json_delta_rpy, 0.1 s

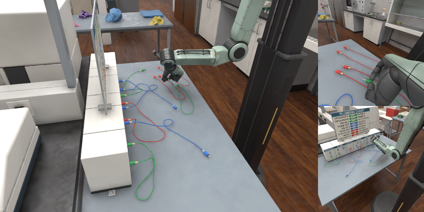R 429 -157 51, 26 -34 -91, -88 -46 -8, 0, tips 22 42 129, 25 66 131, 8 53 76, -13 51 67. Base. Camera 685 953 680, -15 -80 -58, -98 18 0

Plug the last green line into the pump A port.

{"arm": {"position": {"x": 9.8, "y": 21.8, "z": 4.8}, "rotation": {"roll": 0.7, "pitch": -1.5, "yaw": 3.7}}}
